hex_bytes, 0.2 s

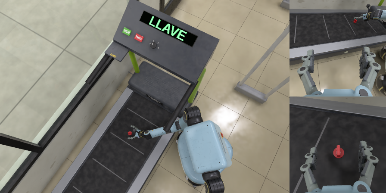R -244 2142 440, -78 59 23, 28 0 96, 95. L -47 1899 -217, -51 50 70, 76 -11 64, 104. Camera 2213, -5 93 35, 100 5 0

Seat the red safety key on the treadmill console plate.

78280E90780181C7DA77D800800801800800800000
